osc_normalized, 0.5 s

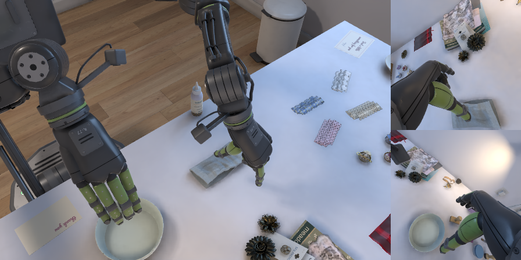R 561 28 979, 0 0 -100, 100 0 0, 96, tips 15 -12 123, 21 106 124, 4 106 125, -13 107 122, -28 104 102. L 605 284 833, -22 -7 -97, -92 -31 23, 66, tips 15 8 124, 15 -102 125, 6 -44 75, -10 -40 67, -21 -39 60. Camera 873 -40 1484, -49 38 -78, 61 79 -1

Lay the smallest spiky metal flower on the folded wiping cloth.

[0.000, 0.000, 0.000, 0.000, 0.000, 0.000, -1.00, 0.000, 0.000, 0.000, 0.000, 0.000, 0.000, 0.000, 0.000, 0.000, 0.000, 0.000, 0.000, 0.000, 0.000, 0.000, 0.318, -0.024, -0.100, 0.043, -0.237, 0.397, -0.05, -0.001, -0.066, 0.002, 0.001, 0.055, 0.005, 0.000, 0.000, 0.000, 0.000, 0.000, 0.000, 0.000, 0.000, 0.000]
